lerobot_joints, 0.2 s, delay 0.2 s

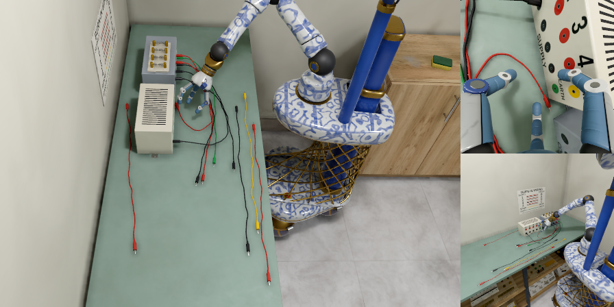R joints 43 52 62 113 -66 15 86, 591 142 74, 43 46 -78, 83 -53 15, 77, tips 0 -46 147, 40 23 146, -41 23 147. Torso joints 487. Base. Camera 437 1528 1397, -2 -65 -76, -100 -6 7
{"j1.pos": 42.8, "j2.pos": 51.8, "j3.pos": 61.8, "j4.pos": 113.1, "j5.pos": -66.0, "j6.pos": 15.3, "j7.pos": 85.9, "grip.pos": 54, "thumb_x.pos": 0.0, "thumb_y.pos": -46.4, "thumb_z.pos": 146.7, "index_x.pos": 40.1, "index_y.pos": 23.2, "index_z.pos": 146.3, "middle_x.pos": -40.9, "middle_y.pos": 23.0, "middle_z.pos": 146.7, "t1.pos": 487.4, "forward.pos": 0.0, "left.pos": 0.0, "turn_left.pos": 0.0}

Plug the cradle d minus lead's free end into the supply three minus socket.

{"j1.pos": 47.9, "j2.pos": 72.9, "j3.pos": 75.0, "j4.pos": 104.1, "j5.pos": -60.7, "j6.pos": 30.5, "j7.pos": 53.2, "grip.pos": 54, "thumb_x.pos": 0.0, "thumb_y.pos": -46.0, "thumb_z.pos": 146.4, "index_x.pos": 40.0, "index_y.pos": 23.1, "index_z.pos": 146.3, "middle_x.pos": -40.6, "middle_y.pos": 22.9, "middle_z.pos": 146.7, "t1.pos": 487.4, "forward.pos": 0.0, "left.pos": 0.0, "turn_left.pos": 0.0}
